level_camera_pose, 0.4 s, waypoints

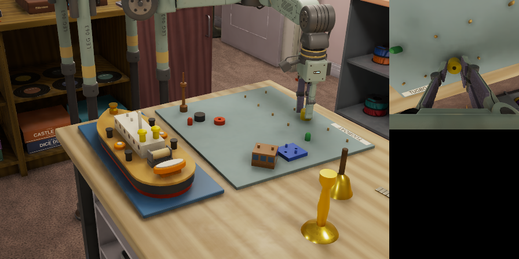R 303 549 1189, 0 100 0, -11 0 99, 29. Base. Camera 587, 0 46 89, 100 0 0
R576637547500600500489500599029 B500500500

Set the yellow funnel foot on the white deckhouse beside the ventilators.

R575633547500600500489500599019
